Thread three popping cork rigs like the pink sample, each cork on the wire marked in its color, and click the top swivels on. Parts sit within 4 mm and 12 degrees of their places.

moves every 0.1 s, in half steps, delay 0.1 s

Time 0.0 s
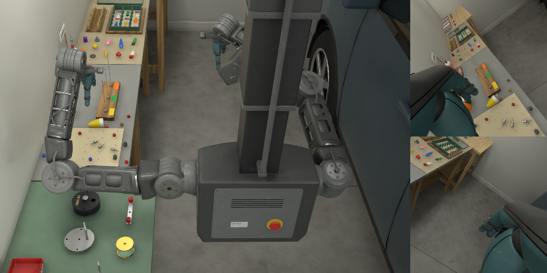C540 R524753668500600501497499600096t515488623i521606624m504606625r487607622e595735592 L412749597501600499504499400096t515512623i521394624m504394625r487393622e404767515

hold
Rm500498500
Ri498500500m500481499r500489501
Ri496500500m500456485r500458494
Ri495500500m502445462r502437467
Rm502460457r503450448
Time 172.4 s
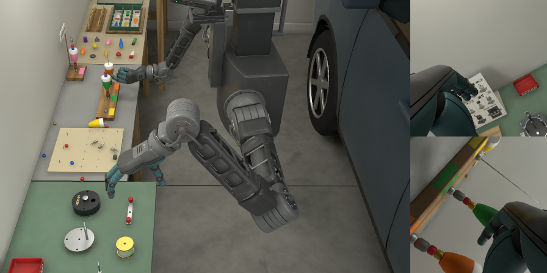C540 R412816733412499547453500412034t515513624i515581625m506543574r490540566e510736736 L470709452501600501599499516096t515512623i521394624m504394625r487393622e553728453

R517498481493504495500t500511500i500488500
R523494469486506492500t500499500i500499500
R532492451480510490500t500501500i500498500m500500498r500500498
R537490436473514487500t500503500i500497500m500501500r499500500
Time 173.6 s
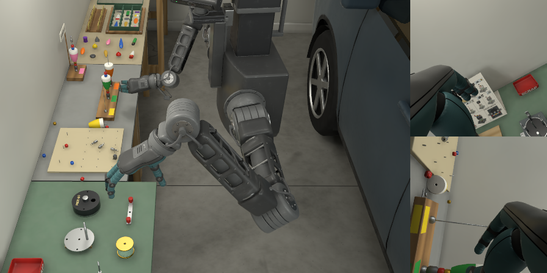C540 R423814698430544556431477432010t515529624i515564625m506543573r490540565e509729737 L470709452501600501599499516096t515512623i521394624m504394625r487393622e553728453

R477502419469516485500
R475502419469516485500
R471504420469514485500e474568478
R469506420469514485500
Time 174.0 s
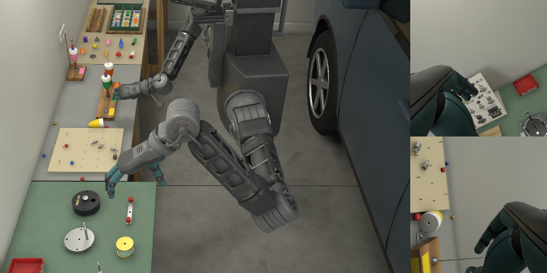C540 R419816681442564551421471446011t515528624i515565625m506543575r490540566e507742735 L470709452501600501599499516096t515512623i521394624m504394625r487393622e553728453

R467504423469514485500
R468506425468516483500
R466506425470516483500
R464506427471516485500
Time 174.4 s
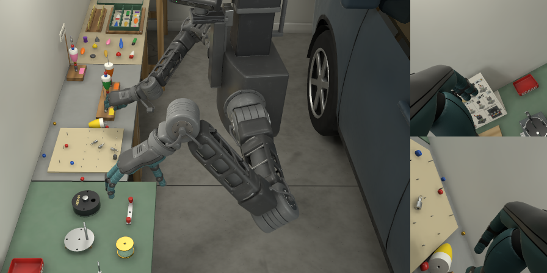C540 R413817664455580540412470462011t515528624i515565625m506543575r490540566e501756729 L470709452501600501599499516096t515512623i521394624m504394625r487393622e553728453

R462508428469514485500
R461510430469514485500
R457510431469516485500e457544445
R455510431469516485500
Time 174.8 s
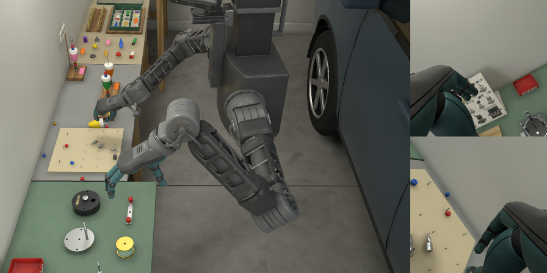C540 R406820648469591526406474478011t515528624i515565625m506543575r490540566e493769719 L470709452501600501599499516096t515512623i521394624m504394625r487393622e553728453

R451512434469514485500
R450514438469514485500
R448516440469516485500
R446516441471516485500
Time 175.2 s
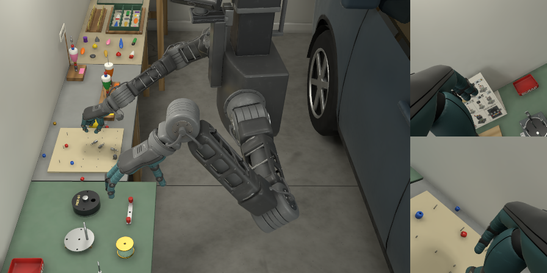C540 R397823634481598507402482494011t515528624i515565625m506543575r490540566e485777706 L470709452501600501599499516096t515512623i521394624m504394625r487393622e553728453

R448520440471516485500
R451524442471514487500
R460526450473512489500
R471524465480510491500
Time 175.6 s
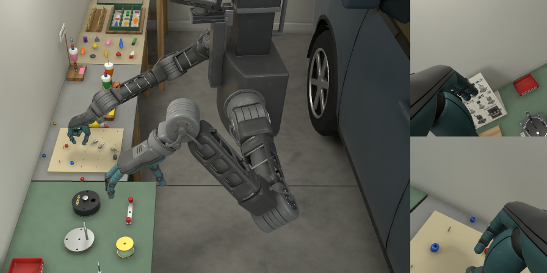C540 R386827620492599487401493508011t515528624i515565625m506543575r490540566e478782692 L470709452501600501599499516096t515512623i521394624m504394625r487393622e553728453

R484520479487508494500
R492516487491504498500
R497508492496502499500
hold
